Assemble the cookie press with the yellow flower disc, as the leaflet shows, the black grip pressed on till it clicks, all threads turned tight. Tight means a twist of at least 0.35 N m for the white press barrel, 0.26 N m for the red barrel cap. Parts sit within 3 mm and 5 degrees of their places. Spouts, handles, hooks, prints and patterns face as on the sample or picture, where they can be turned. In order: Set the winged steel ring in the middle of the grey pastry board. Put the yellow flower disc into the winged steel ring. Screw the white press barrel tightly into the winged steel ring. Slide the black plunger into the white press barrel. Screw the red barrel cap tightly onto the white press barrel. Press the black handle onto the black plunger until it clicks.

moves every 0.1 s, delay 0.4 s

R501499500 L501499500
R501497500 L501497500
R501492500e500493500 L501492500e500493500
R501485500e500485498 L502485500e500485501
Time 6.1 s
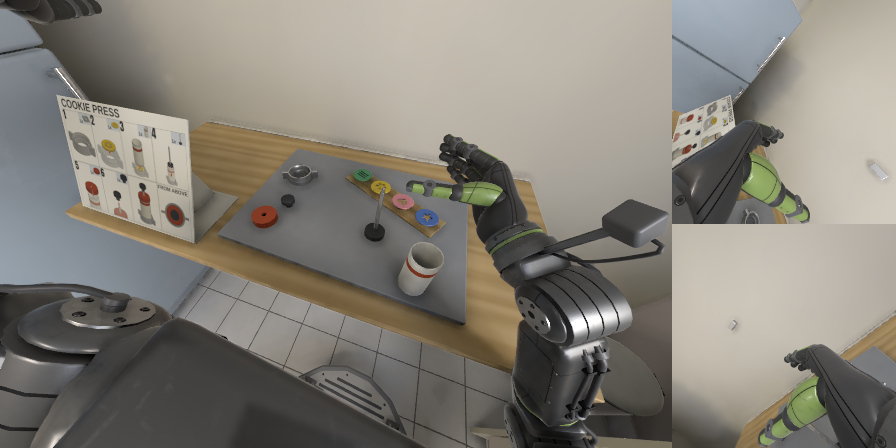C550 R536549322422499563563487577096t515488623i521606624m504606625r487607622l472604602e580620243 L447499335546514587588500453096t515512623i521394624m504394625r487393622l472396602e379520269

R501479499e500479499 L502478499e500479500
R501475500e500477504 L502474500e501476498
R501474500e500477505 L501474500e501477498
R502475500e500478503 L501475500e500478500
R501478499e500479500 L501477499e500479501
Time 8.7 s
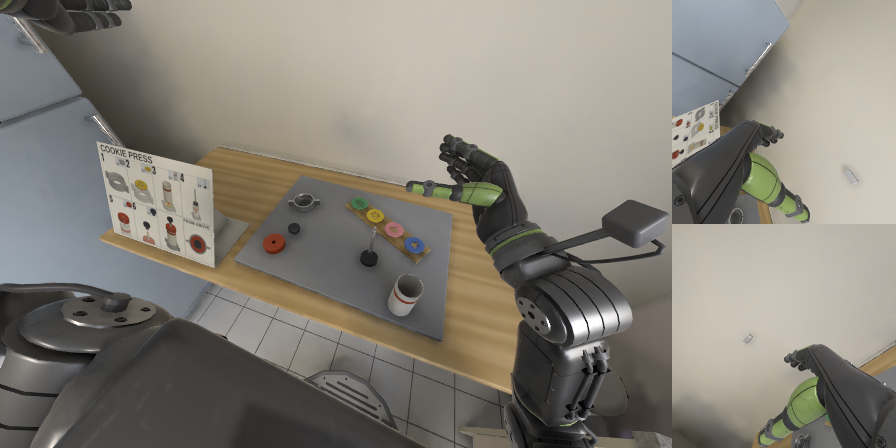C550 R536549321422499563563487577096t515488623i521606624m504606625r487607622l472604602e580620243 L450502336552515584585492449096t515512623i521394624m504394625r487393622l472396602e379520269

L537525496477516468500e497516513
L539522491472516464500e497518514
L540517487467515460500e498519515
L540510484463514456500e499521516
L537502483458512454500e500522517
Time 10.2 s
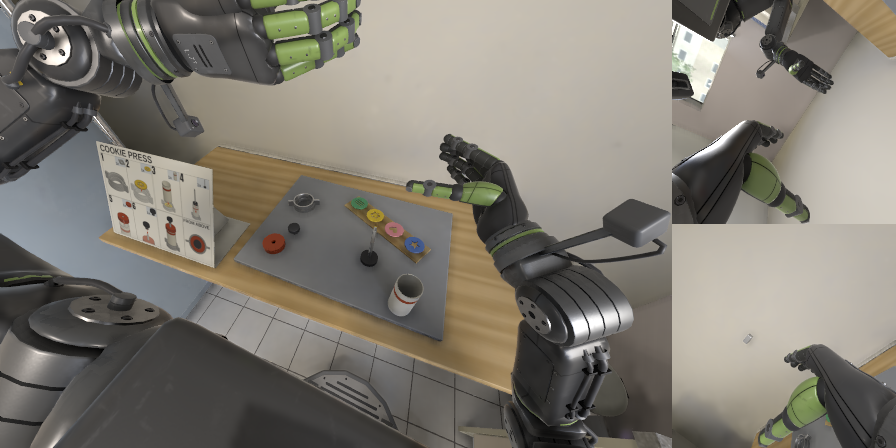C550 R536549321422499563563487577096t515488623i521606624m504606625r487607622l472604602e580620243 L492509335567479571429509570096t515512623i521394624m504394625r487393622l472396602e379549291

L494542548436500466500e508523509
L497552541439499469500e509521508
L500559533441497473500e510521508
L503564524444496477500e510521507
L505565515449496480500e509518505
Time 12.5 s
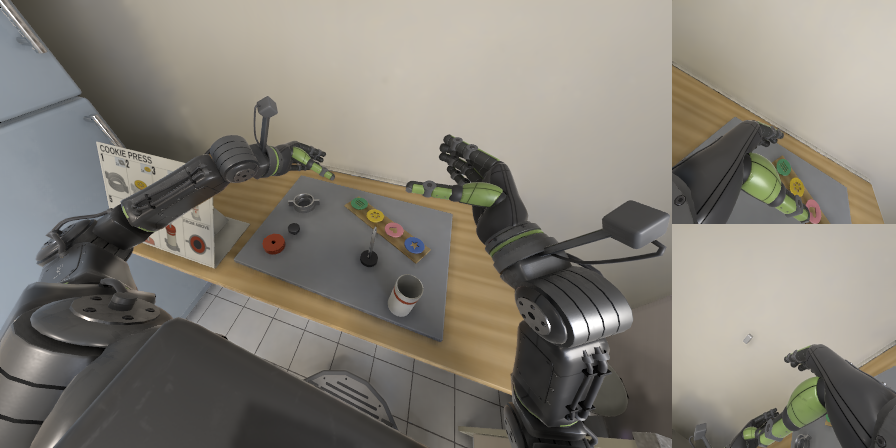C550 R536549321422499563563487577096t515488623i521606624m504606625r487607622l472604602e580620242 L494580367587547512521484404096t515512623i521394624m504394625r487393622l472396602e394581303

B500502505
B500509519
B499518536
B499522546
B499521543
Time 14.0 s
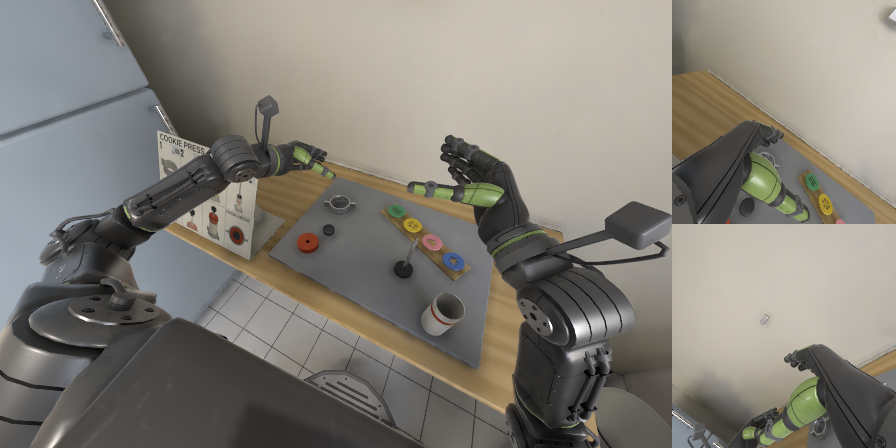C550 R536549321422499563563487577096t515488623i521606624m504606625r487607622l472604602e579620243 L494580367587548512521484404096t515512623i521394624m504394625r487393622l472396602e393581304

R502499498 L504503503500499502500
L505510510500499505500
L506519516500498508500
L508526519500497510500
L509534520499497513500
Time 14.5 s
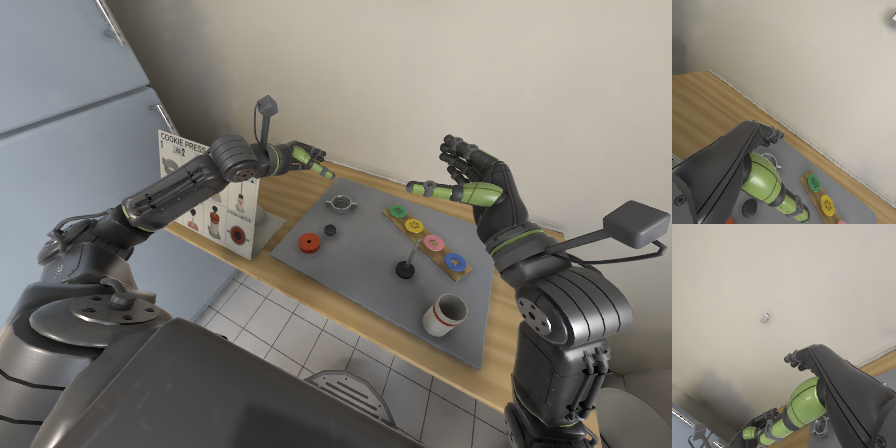C550 R536549321422499563563487577096t515488623i521606624m504606625r487607622l472604602e580620242 L494580367587548512522484404096t515512623i521394624m504394625r487393622l472396602e394581303

L510539520499497514500
L510542519499496515500
L509544519498496515500
L508544518498496515500e528510511
L508544516498497515500e528509510
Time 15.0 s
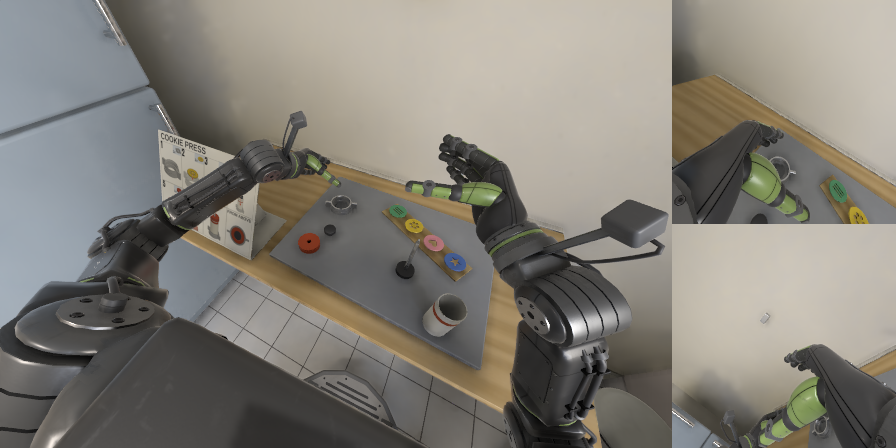C550 R536549321422499563563487577096t515488623i521606624m504606625r487607622l472604602e580620242 L498595377577563515528488405096t515512623i521394624m504394625r487393622l472396602e403587309

L507539513498497513500e527509509
L506533510498497511500e524508507
L504525507498498508500
L503515504499499505500
L502507501
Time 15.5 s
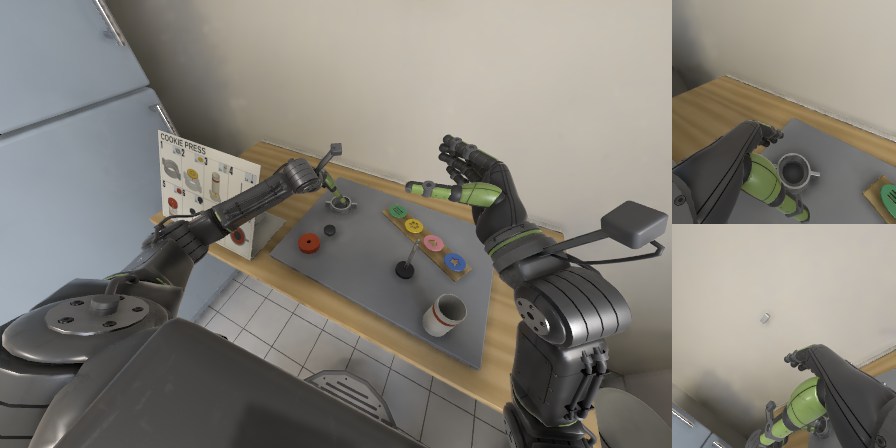C550 R536549321422499563563487577096t515488623i521606624m504606625r487607622l472604602e580620242 L502620388556581516536493407096t515512623i521394624m504394625r487393622l472396602e418594315

hold
L500499499
hold
hold
hold
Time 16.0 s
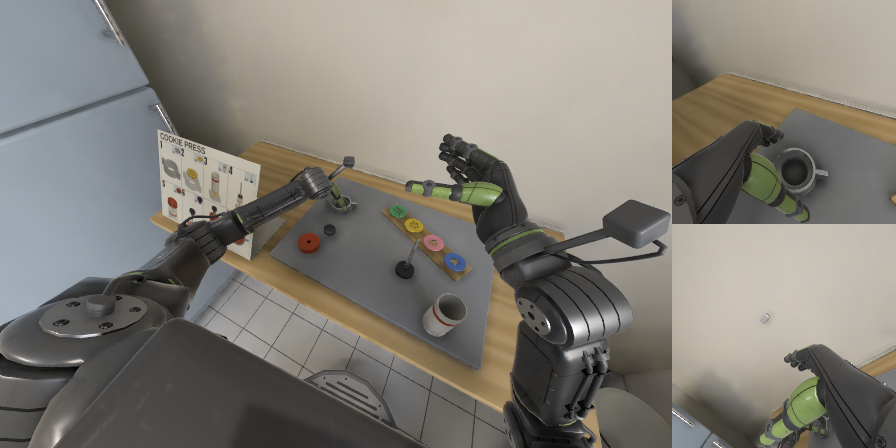C550 R536549321422499563563487577096t515488623i521606624m504606625r487607622l472604602e580620242 L503630391547587516540495408096t515512623i521394624m504394625r487393622l472396602e426597317

hold
Li501500500r500508501l500502501
Li502500500m501500500r500538496l502520507
Lm502500500r502563471l505552498
Li502500500r502555450l507563471
Lr502529451l505543452
Lr501506471l503516462
Ll500500484
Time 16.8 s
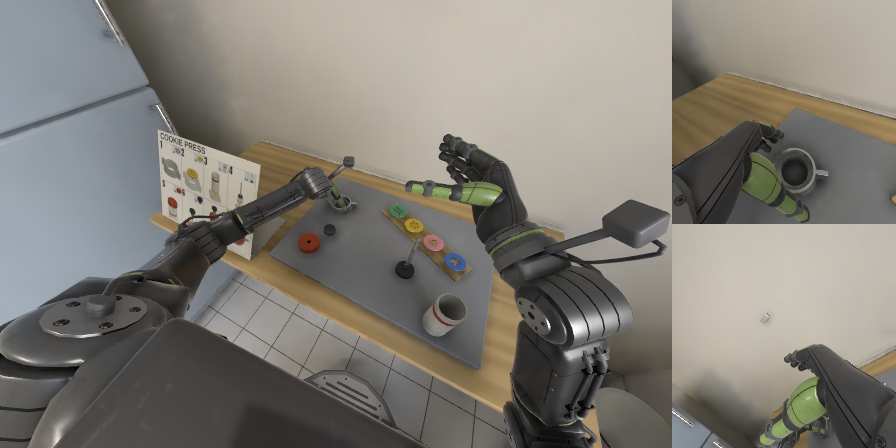C550 R536549321422499563563487577096t515488623i521606624m504606625r487607622l472604602e580620242 L503630391547587516540495408096t515512623i522395624m504394625r487417621l473407607e426597317

Lr501499497l500499496
L502502500t500495501i500508501m500505500l500499496
L504508502r500500499
L505513502t500495501i500507501m500505500
L505513502t500493500i500505500m500505500
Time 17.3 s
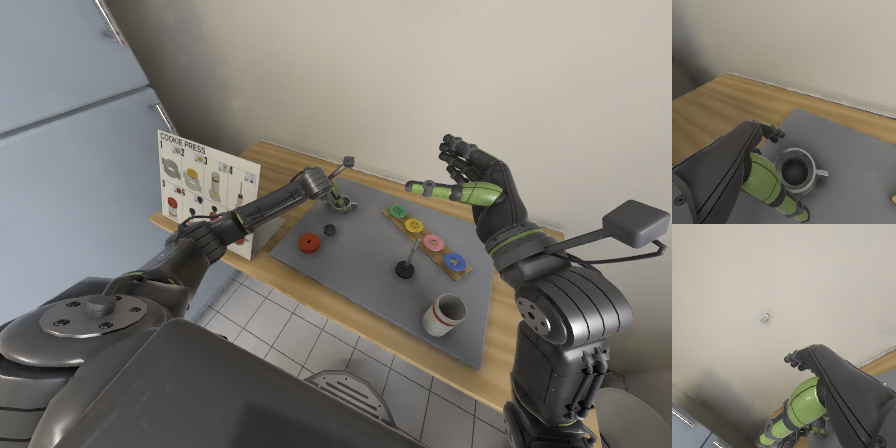C550 R536549321422499563563487577096t515488623i521606624m504606625r487607622l472604602e580620242 L503630391547587516540495408096t515512623i524395624m506394625r490460567l479462563e426597317

L504509501i500505500m500505500
L503505500500499500500t500495500m500505500
Lt500494500i500504500m500505500
L501499499t500493500i500504500m501505500
Li500505500m500505500
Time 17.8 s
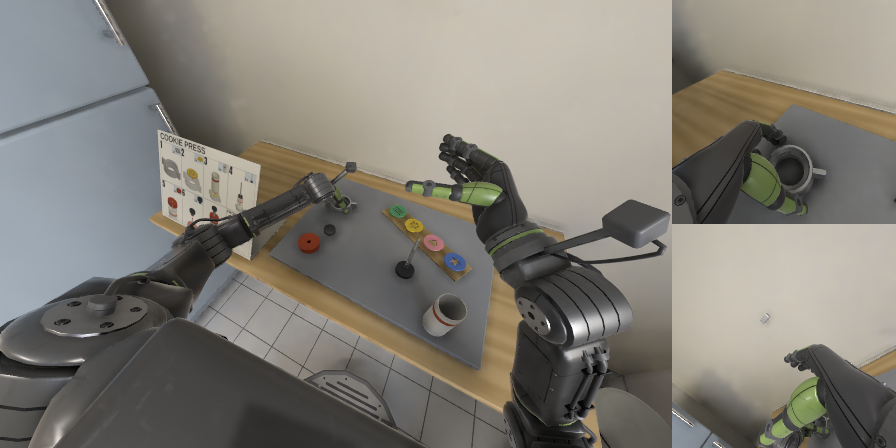C550 R536549321422499563563487577096t515488623i521606624m504606625r487607622l472604602e580620242 L505635393547587516540495408086t515504624i524405626m506401625r490460566l479461560e429598317

Lt500494500i500504500m500505500
Lt500499500i500505500m500501500
Li500505500
Li500505500
L500499499t500491501i500502500m500504500
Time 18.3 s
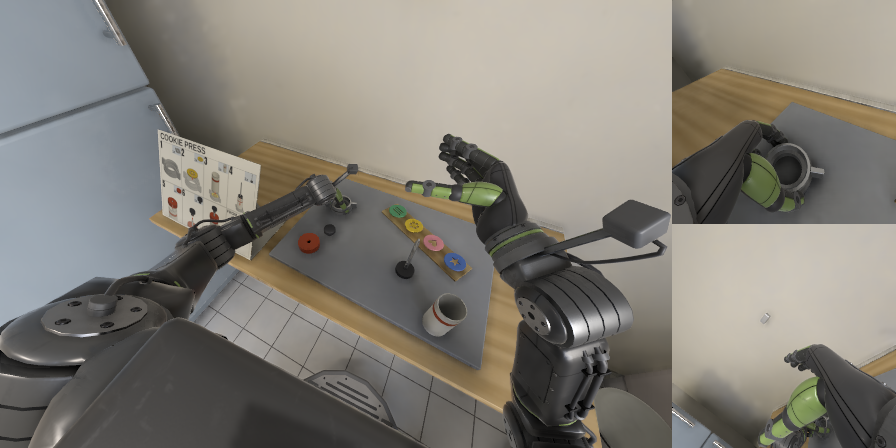C550 R536549321422499563563487577096t515488623i521606624m504606625r487607622l472604602e580620242 L505637393547587516540495409072t515497624i524414625m506407625r490460566l479461560e430599317

Lt501477499i499508500m500510499r500499498l500499498
Lt502464495i498515499m500516498r500500497l501500497
Lt502462494i498517499m500518498l501499497
Ri499500500m500493500r500499500 Li498518498m500519497r500500497l501499497
Ri497500500m500467494r500480501l501492504 Lr500500497
Ri495500500m501444473r501448487l503463506 Lt503463493l500500498
Ri495500500m502448456r502437457l507439486 Lr500500497l500500498
Rm501470460r502456447l507444457
Rr502484459l505472452 Lr500499497l500499498
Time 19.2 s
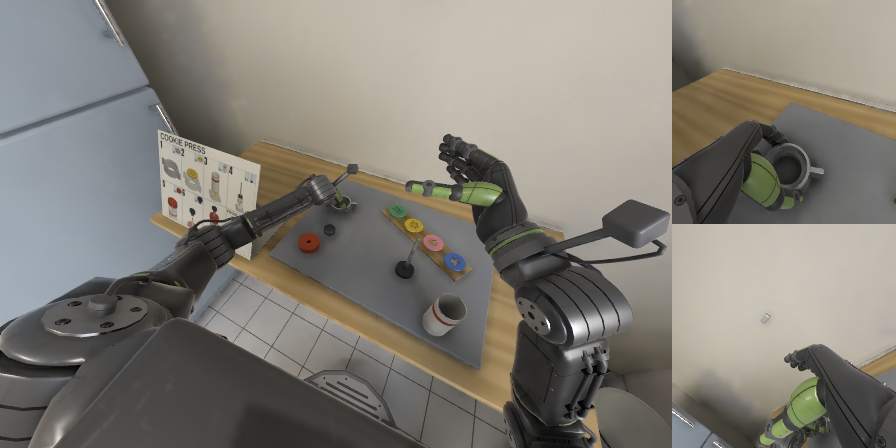C550 R536549321422499563563487577096t515488623i521606624m504602625r487606622l472604602e580620243 L505637393547587516540495409067t515494624i524414625m506409625r490460562l479460556e430599317

Rm501498492r501498486l501496470
Rm501500494r500500498l500501493
Rr500500498l500500498 Lr500499498l500499498
Rt500502501i500496501m500500497r500501496
R503502502499499499500t500512502i500490502 L500496499
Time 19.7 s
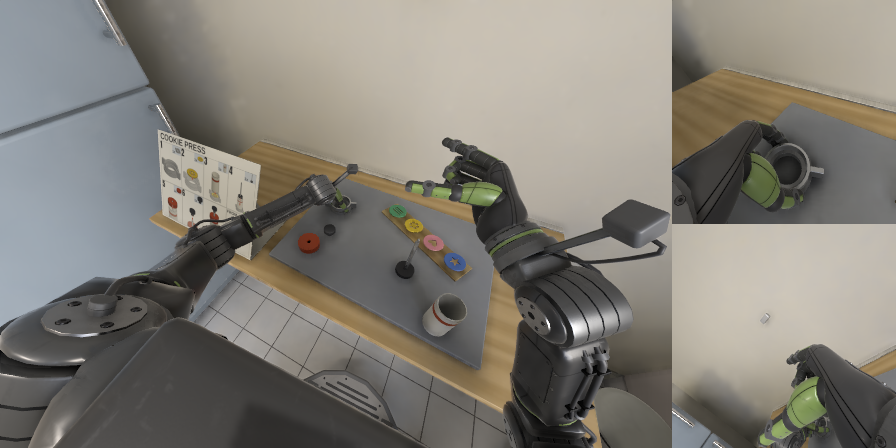C550 R536549321422499563563487577072t515488623i515605624m506544579r490540570l479538565e580620242 L505637393547587516540495409067t515494624i524414625m506409625r490459558l478459553e430599317

R507505508498498499500t500511501i500490501 L501493499t502463494r499498499
R511511515497497497500t500504501i500494501 L503486497500499500500
R515519519496496496500t500512503i500485502m500500498r500500498l500501498 L506480493501498500500
R518526522495494495500t500499500i500499500m500500501r500499500l500500499 L512482484501497500500
R519532524494493494500m500500501r500500501 L519489473500496500500e510503500
